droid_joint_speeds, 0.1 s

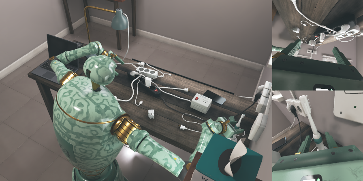R joints 46 79 -37 103 35 -55 -96, 620 -548 954, 85 -36 -39, -39 -92 0, 50. L joints 37 76 -9 130 124 -74 3, 455 239 1006, 38 -66 -65, 87 50 0, 110. Torso joints 226. Base. Camera -332 -769 2029, 49 53 -70, 72 -69 -2

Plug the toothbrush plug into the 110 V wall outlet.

[-0.22, 0.41, 0.00, 0.48, 0.07, -0.13, 0.47, 0.55, 0.02, -0.01, -0.02, -0.01, 0.00, -0.01, 0.00, 0.00, 0.000, 0.000, 0.000, 0.00]
